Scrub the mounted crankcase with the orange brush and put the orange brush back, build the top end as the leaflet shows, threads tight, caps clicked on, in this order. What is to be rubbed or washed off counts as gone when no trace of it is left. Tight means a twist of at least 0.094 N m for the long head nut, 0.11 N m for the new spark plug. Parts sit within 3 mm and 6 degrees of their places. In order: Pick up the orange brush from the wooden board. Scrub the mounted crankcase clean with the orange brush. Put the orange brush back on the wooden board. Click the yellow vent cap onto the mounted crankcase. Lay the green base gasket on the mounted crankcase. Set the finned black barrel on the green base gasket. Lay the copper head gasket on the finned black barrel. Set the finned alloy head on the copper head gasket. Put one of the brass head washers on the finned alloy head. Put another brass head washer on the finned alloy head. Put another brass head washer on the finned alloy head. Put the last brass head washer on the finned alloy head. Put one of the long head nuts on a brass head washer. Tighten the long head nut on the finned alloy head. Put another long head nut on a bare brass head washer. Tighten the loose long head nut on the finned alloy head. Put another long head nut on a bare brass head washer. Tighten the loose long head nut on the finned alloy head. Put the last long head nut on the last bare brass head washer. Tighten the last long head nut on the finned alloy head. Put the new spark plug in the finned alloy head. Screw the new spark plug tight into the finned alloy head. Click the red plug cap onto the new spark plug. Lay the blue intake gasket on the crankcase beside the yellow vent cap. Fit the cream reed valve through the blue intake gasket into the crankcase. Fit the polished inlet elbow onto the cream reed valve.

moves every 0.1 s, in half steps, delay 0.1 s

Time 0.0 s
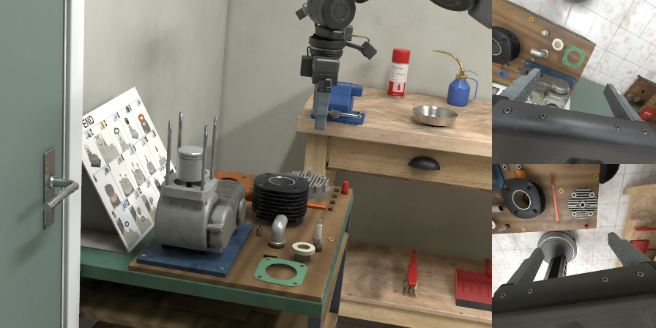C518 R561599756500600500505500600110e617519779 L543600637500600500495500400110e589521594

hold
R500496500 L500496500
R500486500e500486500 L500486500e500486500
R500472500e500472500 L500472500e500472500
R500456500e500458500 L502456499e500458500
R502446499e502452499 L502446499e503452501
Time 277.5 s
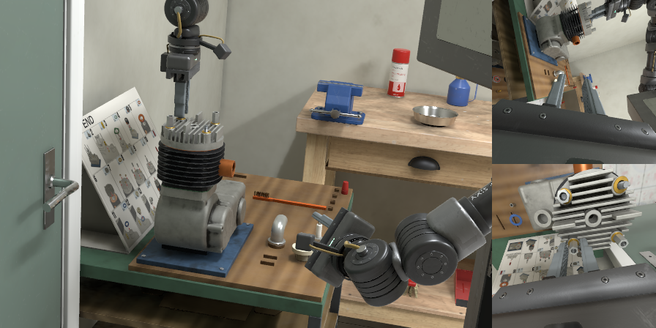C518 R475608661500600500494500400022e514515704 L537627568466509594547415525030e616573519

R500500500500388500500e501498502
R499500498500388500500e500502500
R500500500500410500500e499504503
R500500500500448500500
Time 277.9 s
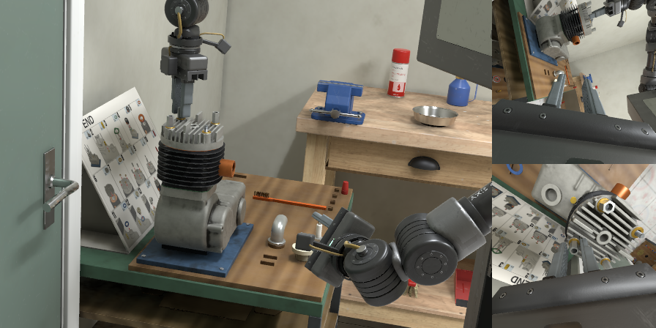C518 R475608661500600500569500427022e514515704 L537627568466509594547415525030e616573519

R501500502
hold
R500498500500502500478
hold
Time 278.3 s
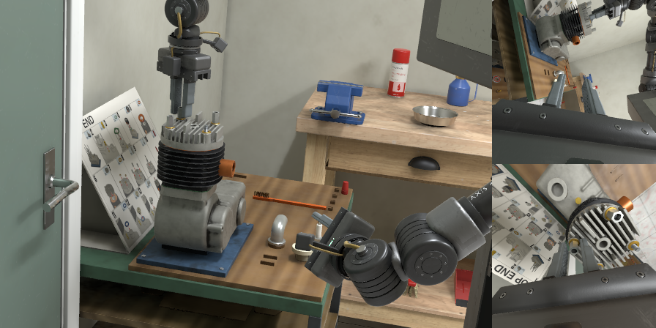C518 R475608662500600500574500433017e514515704 L537627568466509594547415525030e616573519

hold
R500500500
R500500500500522500500
R500500500500564500500
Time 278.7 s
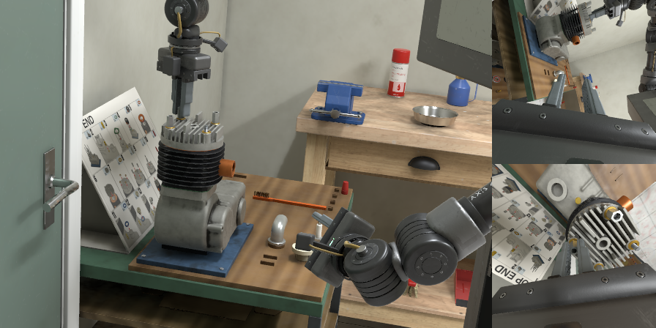C518 R475608661500600500571500430012e514515704 L537627568466509594547415525030e616573519

R500500500500600500500
R500500500500616500500
R500500500500618500500e497520503
R500500500500616500500e499508503
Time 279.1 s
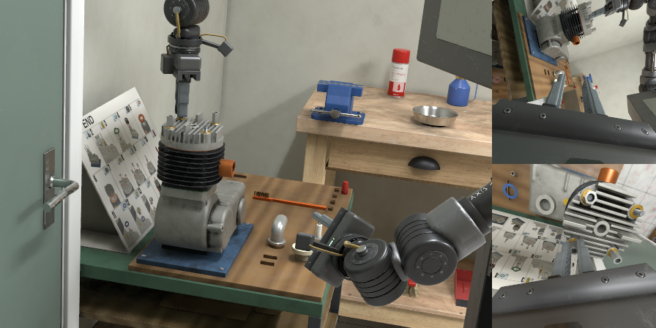C518 R475608661500600500508500400012e514520705 L537627568466509594547415525030e616573519

R500500500500618500500e500502500
R500500500500618500500
R500500500500616500500e500500500
R500500500500618500500e500498500
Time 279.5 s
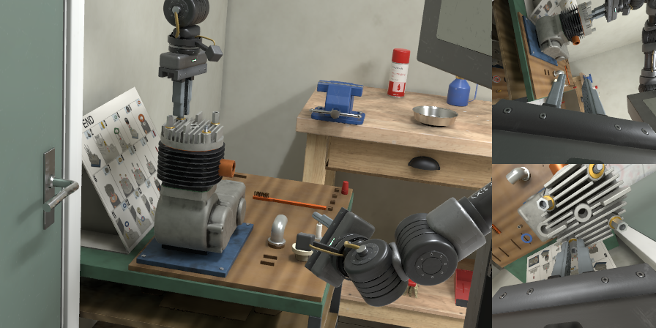C518 R475608661500600500435500424012e513521705 L537627568466509594547415525030e616573519

R500500500500618500500e501494502
R498500501500618500500e500500500
R498500501500618500500e500502500
R500500500500618500500e500500500
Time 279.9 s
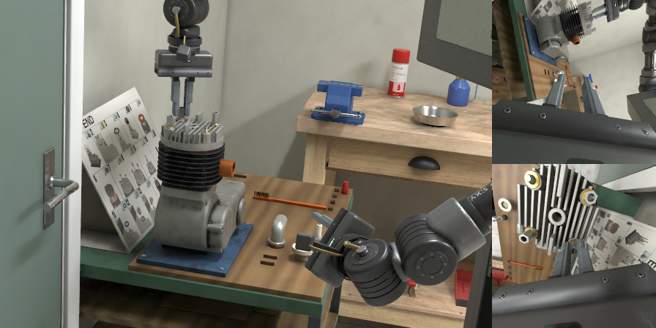C518 R475608661500600500400500493012e513520705 L537627568466509594547415525030e616573519

R500500500500616500500e500500500
R500500500500618500500e500500500
R501500502500618500500e500500500
R501500502500618500500e500498500
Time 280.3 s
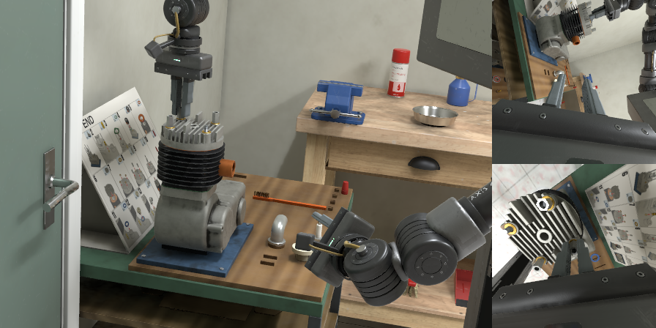C518 R475608661500600500418500557012e513520705 L537627568466509594547415525030e616573519

R501500502500618500500
R501500502500618500500e499510503
R501500502500596500500
R500500500500554500500
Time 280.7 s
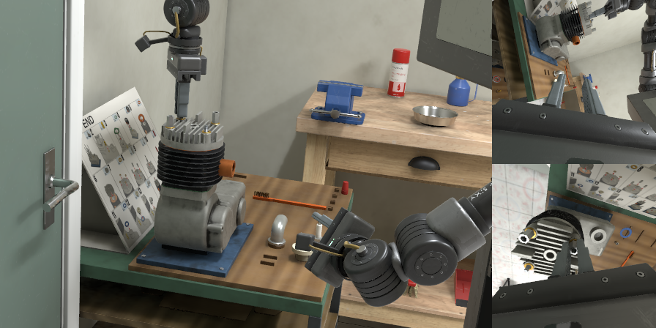C518 R475608661500600500481500598012e513521706 L537627568466509594547415525030e616573519

hold
hold
hold
R500500500500502500510
hold
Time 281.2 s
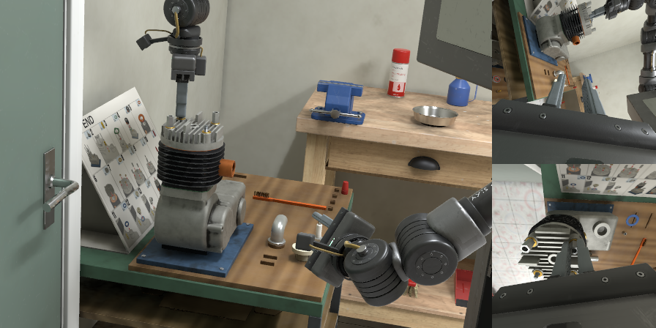C518 R475608661500600500495500600012e513522706 L537627568466509594547415525030e616573519

hold
hold
R501488502
R501464502e503470501
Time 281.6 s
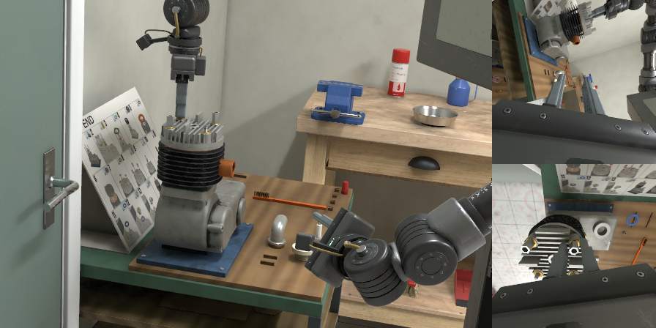C518 R475608662500600500496500600022e513522706 L537627568466509594547415525030e616573519

R504442505500492500506e505448509
R508430510500480500500e507436514
R520458531500468500500e505450541
R533510558499460498500
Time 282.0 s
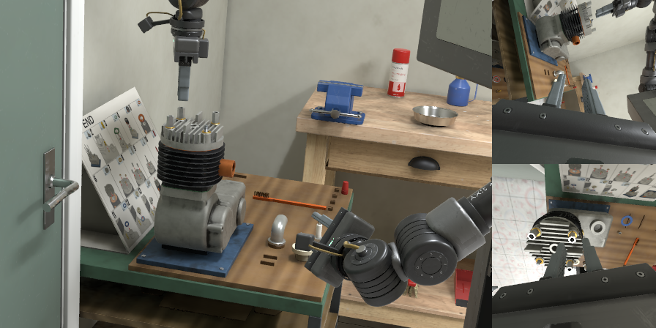C518 R476597663499600500485500599028e514511709 L537627568466509594547415525030e616573519

R545560579499458498500
R547578587499458498500
R549580586500458500500
R547580581500458500500
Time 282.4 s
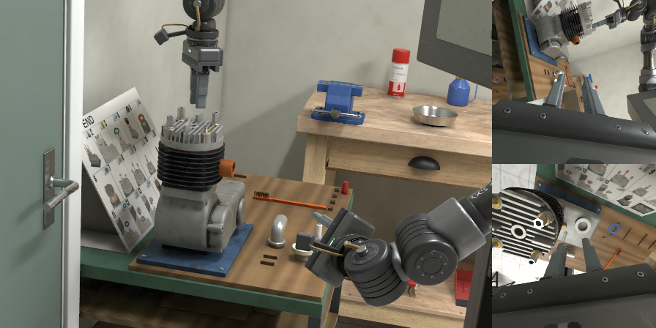C518 R485610680500600500457500590028e514516728 L536627568466509594547415525030e616573519

R547582574500458500500
R546586570500458500500e507538559
R544594571500456500500
R539596569500458500500e510558556
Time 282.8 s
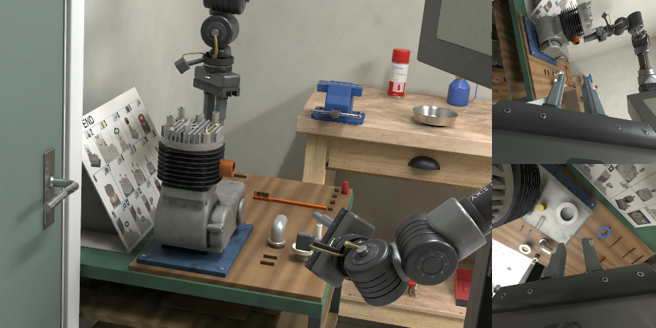C518 R493626693500600500433500574028e515524740 L537627568466509594547415525030e616573519

R538600567499458498500e515580558
R536600563500458500500
R536600563500458500500
R538600561500458500500e522568543
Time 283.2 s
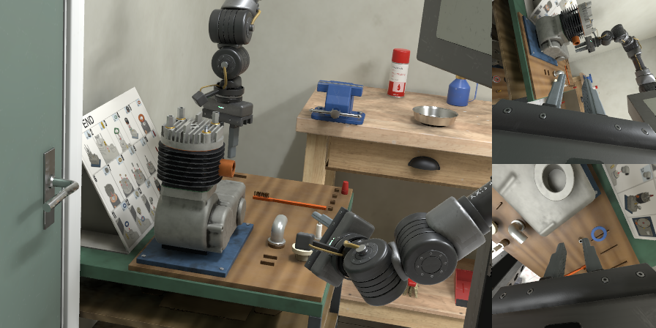C518 R501646706500600500415500553028e518538750 L537627568466509594547415525030e615573519

R534598558500460500500e526570541
R532592552498464501500
R522576541499472503500e522554524
R514558525500484500500e515544511
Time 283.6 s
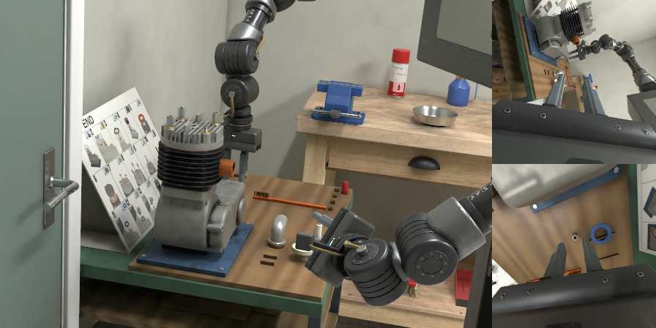C518 R507664716501600500405501531028e522550757 L537627568466509594547415525030e615573519

R505538509500492500500
R503524501
R502512499
hold
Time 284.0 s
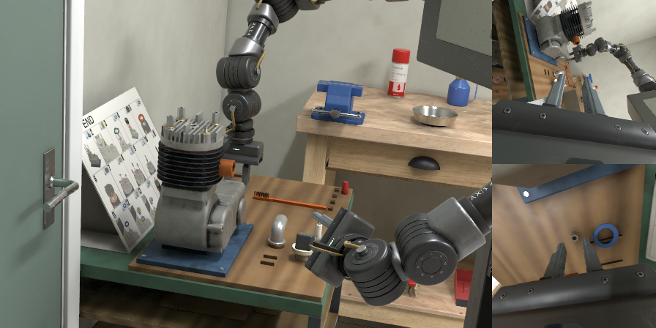C518 R507670717501600500404501527028e523555757 L537627568466509594547415525030e616573519

R500500500
hold
hold
R500504500501506502500
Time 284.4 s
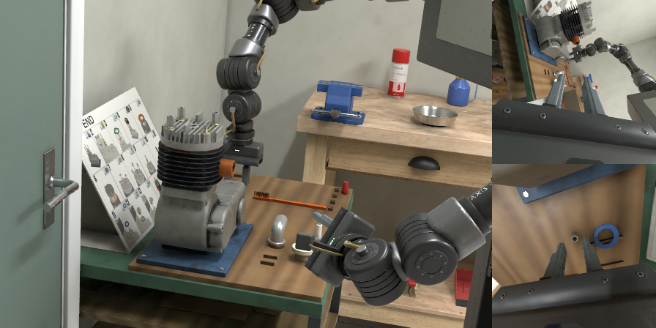C518 R507670718501600500404501527028e523555756 L537627568466509594547415525030e616573519

R500510500501510502500
R500518500500520500500
R499526503500528500500
R499534503500532500500
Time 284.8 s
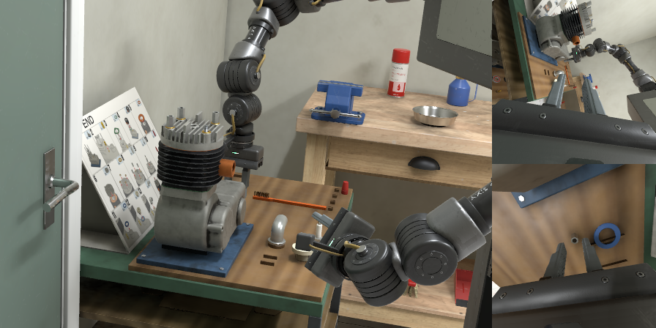C518 R507673718500600500408500538028e524558756 L537627568466509594547415525030e616573519

R498538501501528502500
R500534500501518502500
R500528500
R500516500498502501500
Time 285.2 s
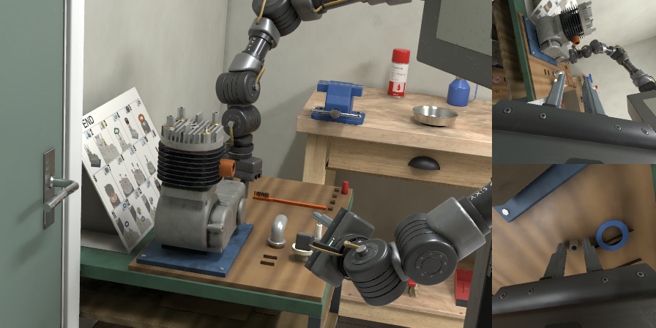C518 R507679718499600501414499551028e525563754 L537627568466509594547415525030e616573519

hold
hold
R500500500500500500472
hold
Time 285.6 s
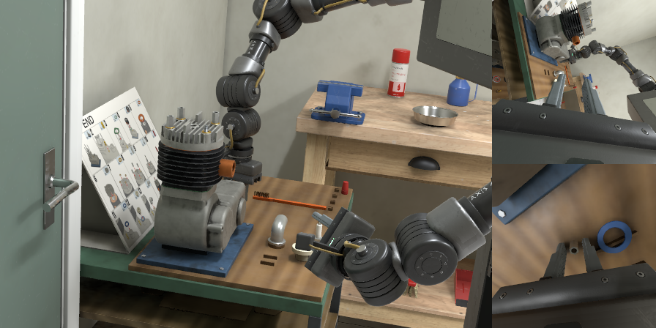C518 R507680718500600500414500551028e525564754 L537627568466509594547415525030e616573519

hold
hold
hold
hold
R500486500
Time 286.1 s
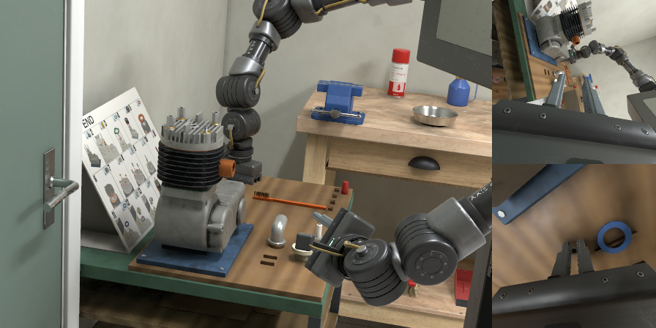C518 R507680718500600500414500551012e525564754 L537627568466509594547415525030e616573519

R500470500500498500500
R498448494500488500500
R498436488500472500500e485450506
R494432479500450500500e482446496
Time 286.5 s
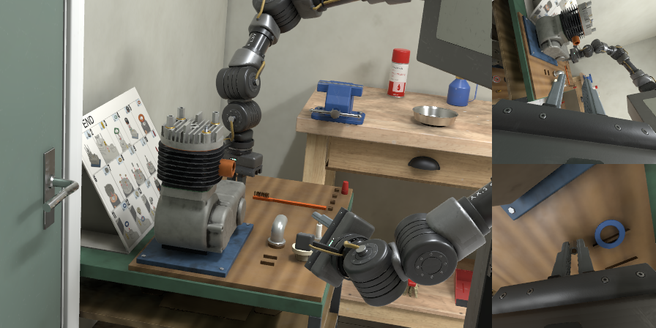C518 R507672717499600500410499544012e524558756 L537627568466509594547415525030e616573519

R494432472502430499500e478444487
R494434466502422499500
R492432467500420500500
R492432467500420500500
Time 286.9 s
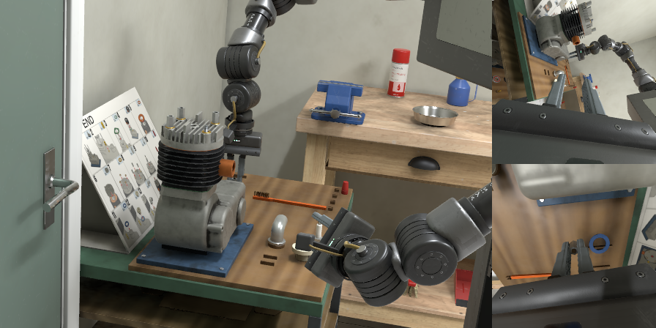C518 R505659711499600500400499496012e520547754 L537627568466509594547415525030e616573519

R492432467500420500500
R494434466502420499500e489462483
R494434466500420500500
R494434466500420500500
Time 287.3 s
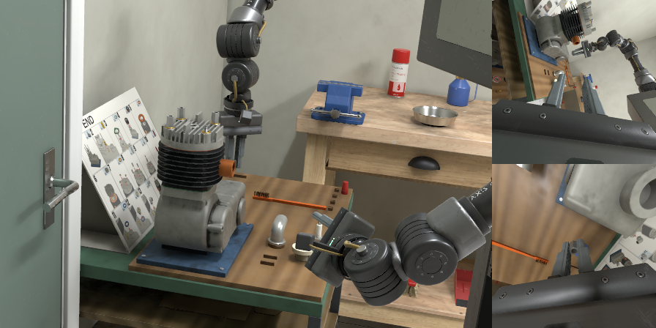C518 R504646704499600500416499445012e518539751 L537627568466509594547415525030e615573519

R492434467500420500500
R492432467502420499500
R492434467502420499500
R492432467500420500500e493440475
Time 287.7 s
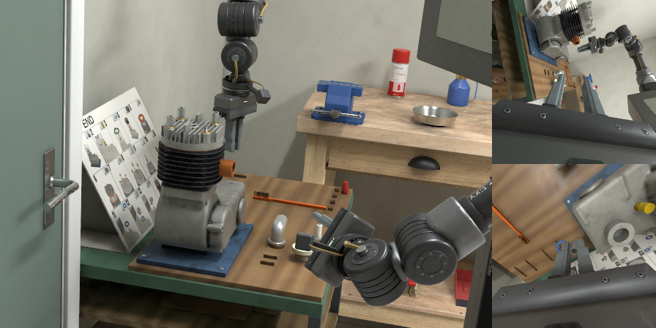C518 R502633698499600500457500410012e516530747 L537627568466509594547415525030e615573519

R494434466499420498500
R492432467500420500500
R492432467500420500500
R492432467500420500500
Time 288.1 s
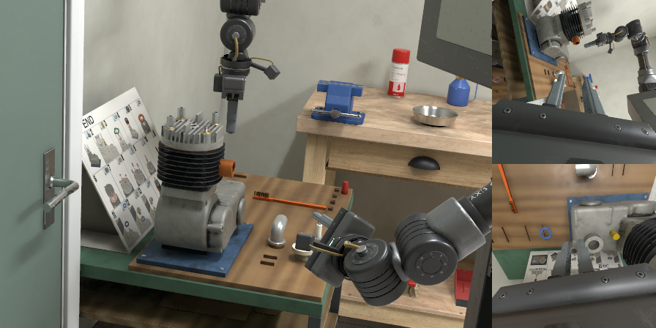C518 R501620691500600500509500400012e516519742 L537627568466509594547415525030e616573519

R494432466500420500500
R494432466500420500500e504442466
R494434466500420500500
R491436465500420500500
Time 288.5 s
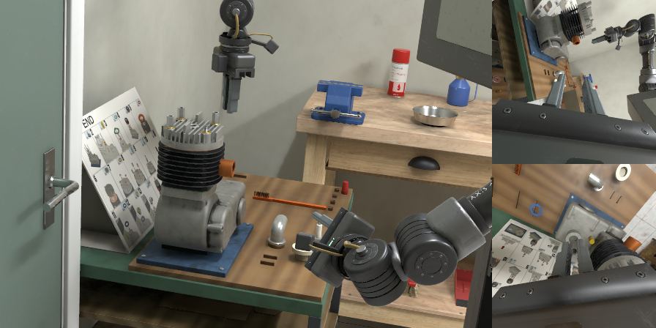C518 R499607685500600500559500419012e516508736 L537627568466509594547415525030e616573519

R490440463499420498500
R488450457499418498500
R489460453500420500500
R488472445500420500500
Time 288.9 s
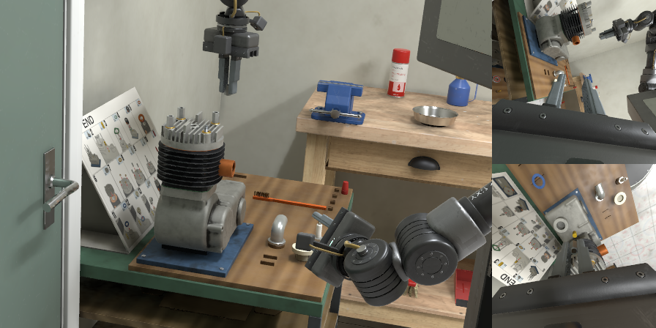C518 R498597678501600500589499455012e517502731 L537627568466509594547415525030e616573519

R486480439500420500500e504474430
R483490432500420500500e501490427
R482496428499420503500e499504428
R483502427498420501500
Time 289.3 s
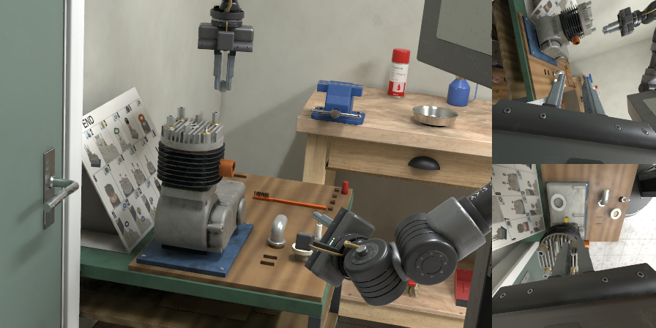C518 R494594664501600500599499514012e518498715 L537627568466509594547415525030e616573519

R483502427500418500500
R482502428500420500500e508508420
R483502427501422502500e508516424
R485504431498426501500e511514427
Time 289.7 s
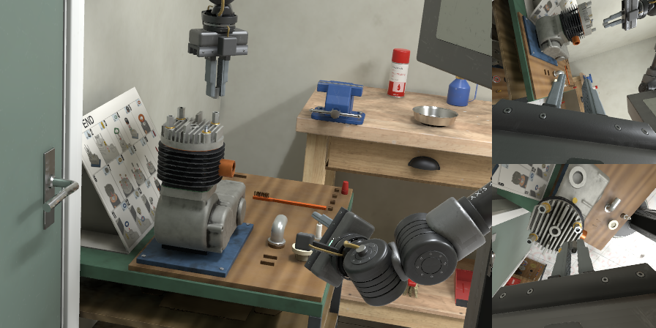C518 R491594650501600501578499562012e519500700 L537627568466509594547415525030e616573519

R485504437498432501500e515508430
R488510456500448500500
R493514469501464502500
R496522484500480500500
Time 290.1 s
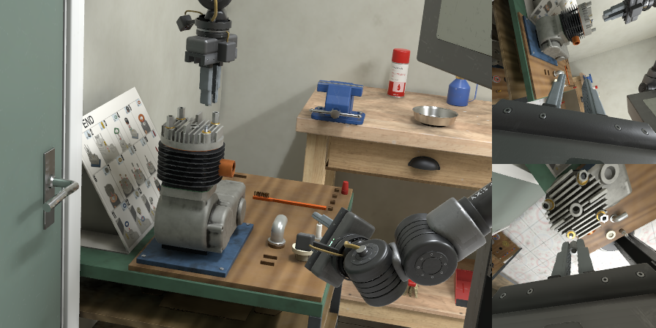C518 R489596640500600501550499587012e522502688 L537627568466509594547415525030e616573519

R498522494498492501500
R500518500
R501512502
hold
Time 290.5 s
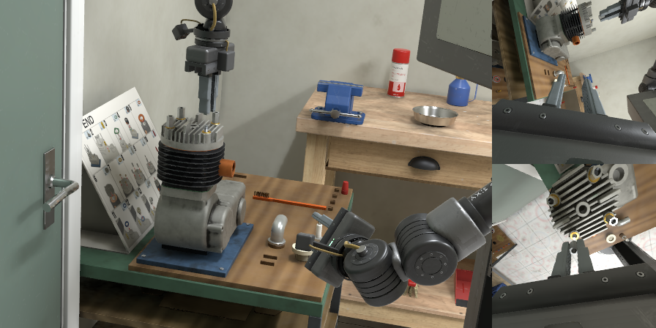C518 R489600639500600500547500588012e521504687 L537627568466509594547415525030e616573519

hold
hold
R501506502
R499514503
R499524503
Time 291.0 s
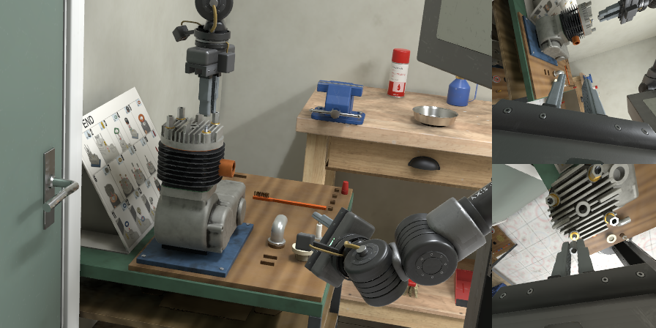C518 R489601639500600500547500588012e521505688 L537627568466509594547415525030e616573519

R500526500
R500526500
R500520500
R500514500
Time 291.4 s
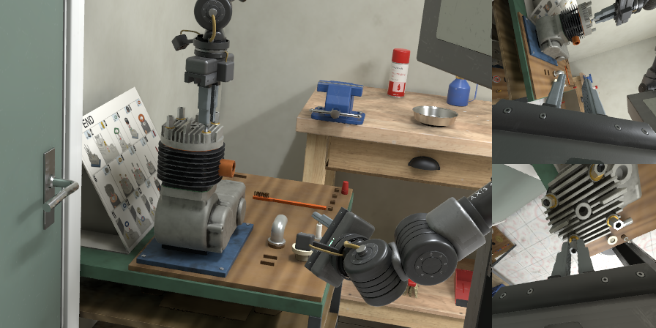C518 R489606639500600500547500588012e520508687 L537627568466509594547415525030e616573519

R501508502
R501504502
hold
hold
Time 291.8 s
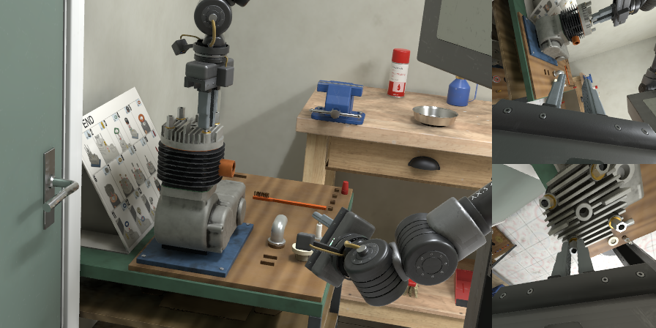C518 R489607639500600500547500588012e520509687 L537627568466509594547415525030e616573519

R500502500500544500500
R500502500500588500500
R500502500500614500500
R500502500500616500500
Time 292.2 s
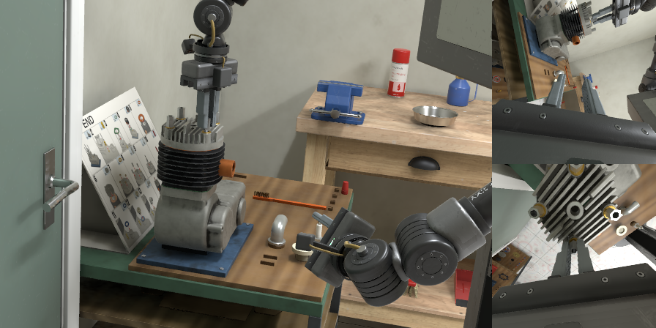C518 R489607639500600500581500559012e519512688 L537627568466509594547415525030e616573519

R500502500500620500500
R500502500500620500500
R500502500500620500500
R500502500500620500500e495520508
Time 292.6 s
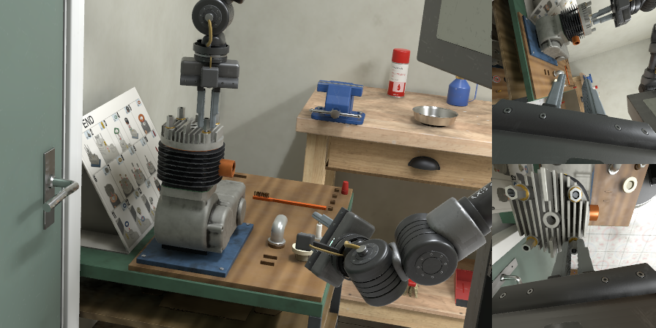C518 R489607639500600500600500494012e518516690 L537627568466509594547415525030e616573519

R500502500500618500500e498512501
R500502500500620500500e499504503
R500502500500620500500e499504503
R500502500500618500500e499502503
